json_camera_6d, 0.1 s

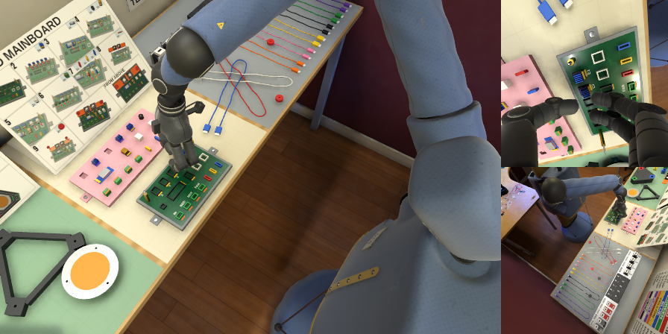R -196 -25 969, -13 60 79, 58 69 -43, 17, tips 0 -20 158, 15 19 160, -15 19 160. Base. Camera 1618, 3 -52 -85
{"arm": {"position": [-0.196, -0.025, 0.969], "rotation": [0.804, -0.403, 0.436, 0.580, 0.694, -0.427], "gripper": 0.017, "thumb": [0.000, -0.020, 0.158], "index": [0.015, 0.019, 0.160], "middle": [-0.015, 0.019, 0.160]}, "base": [0.000, 0.000, 0.000]}

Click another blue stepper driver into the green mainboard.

{"arm": {"position": [-0.193, -0.024, 0.964], "rotation": [0.802, -0.428, 0.417, 0.565, 0.771, -0.295], "gripper": 0.015, "thumb": [0.000, -0.019, 0.158], "index": [0.015, 0.017, 0.160], "middle": [-0.015, 0.018, 0.160]}, "base": [0.000, 0.000, 0.000]}
